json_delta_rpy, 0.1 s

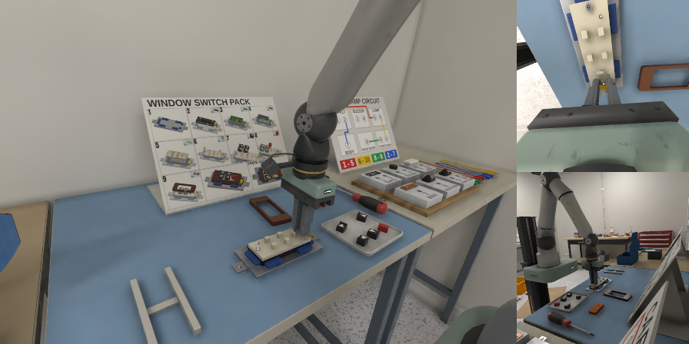R 425 -52 44, 0 0 -100, 100 -7 0, 13. Camera 91 307 346, 76 -54 -36, -56 -82 6

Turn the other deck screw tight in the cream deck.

{"arm": {"rotation": {"roll": 0.0, "pitch": -0.1, "yaw": 12.1}}}
